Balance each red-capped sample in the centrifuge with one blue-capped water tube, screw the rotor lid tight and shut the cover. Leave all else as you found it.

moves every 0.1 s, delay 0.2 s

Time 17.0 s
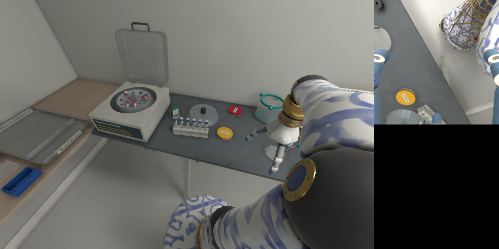C545 R568607330500600501404500473142t500418647i571541647m429541647e528529260

hold
R500497500
R500491500e500492500
R500484500e500483500
R500477500e500478500
R500473500e500478499
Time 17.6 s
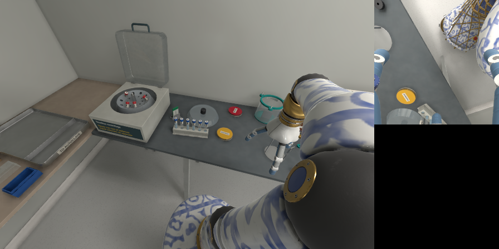C545 R568607330500600501404500473142t500418647i571541647m429541647e528530260

R500474500e500478499
R500478500e500478500
R500480500e500478501
R500478500e500478500
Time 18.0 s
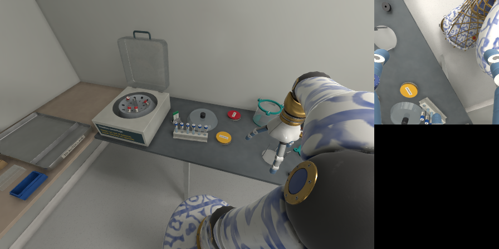C545 R568606330500600501404500473142t500418647i571541647m429541647e528530260

R500478500e500478500
R500480500e500478500
R500485500e500478502
hold
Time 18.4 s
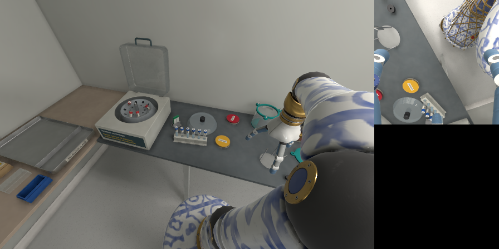C545 R568606330500600501404500473142t500418647i571541647m429541647e528530260

hold
hold
hold
hold
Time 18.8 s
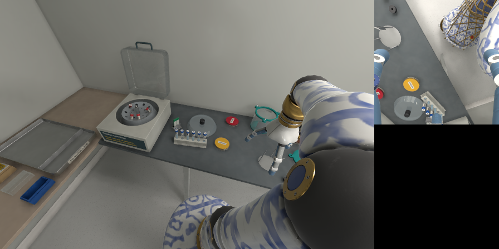C545 R568608330500600501404500473142t500418647i571541647m429541647e528529260

hold
B503504496
B507512488
B513522479
B518531471
B523539464
